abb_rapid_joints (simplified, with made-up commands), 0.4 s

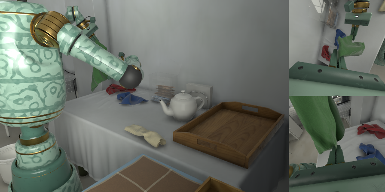R joints 49 36 -59 97 122 -59 -44, 455 -18 195, -2 90 -44, 100 0 -4, 2. L joints 87 30 -66 125 104 -118 36, 455 57 369, 49 -24 -84, -87 -6 -49, 2. Torso joints 346. Base. Camera -338 -1048 495, 68 66 -31, 68 -73 -5
T_ROB_R: MoveAbsJ [48.9,36.3,-58.5,96.5,121.8,-58.7,-43.6], v10, fine, tool0;
T_ROB_R: g_MoveTo 1.7;
T_ROB_L: MoveAbsJ [86.8,30.4,-65.7,125.2,103.6,-118.2,36.2], v10, fine, tool0;
T_ROB_L: g_MoveTo 2.0;
Set_torso [346.5];
Set_base [0.0,0.0,0.0];

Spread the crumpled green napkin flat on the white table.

T_ROB_R: MoveAbsJ [53.4,42.6,-60.8,102.3,115.6,-60.7,-35.2], v100, fine, tool0;
T_ROB_R: g_MoveTo 0.0;
T_ROB_L: MoveAbsJ [87.4,28.1,-67.4,123.2,103.4,-118.9,36.9], v30, fine, tool0;
T_ROB_L: g_MoveTo 0.0;
Set_base [0.0,0.1,0.0];
